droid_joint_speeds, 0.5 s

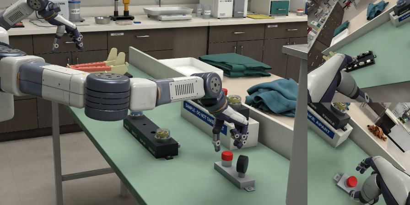R joints 86 80 -92 86 -104 50 -157, 574 -549 85, 0 1 -100, 98 -20 0, 56, tips 15 11 124, 24 82 125, 6 82 125, -10 40 66, -22 39 60. L joints 81 56 -52 122 68 -101 56, 500 228 258, 0 0 -100, -100 0 0, 96, tips 15 12 123, 21 -106 124, 4 -106 125, -13 -107 122, -28 -104 102. Torso joints 668. Base. Camera -401 -1368 605, 61 73 -30, 77 -64 1

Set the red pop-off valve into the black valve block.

[-0.01, -0.02, -0.11, -0.02, -0.02, -0.12, 0.04, 0.53, 0.000, 0.012, 0.000, 0.000, -0.011, 0.000, 0.000, -0.010, 0.000, 0.000, 0.000, 0.000, 0.000, 0.000, 0.000, -0.01, 0.00, -0.01, 0.01, -0.01, 0.01, 0.00, 0.00, 0.000, 0.000, 0.000, 0.000, 0.000, 0.000, 0.000, 0.000, 0.000, 0.000, 0.000, 0.000, 0.000, 0.000, 0.000, 0.006, 0.000, 0.000, 0.000]
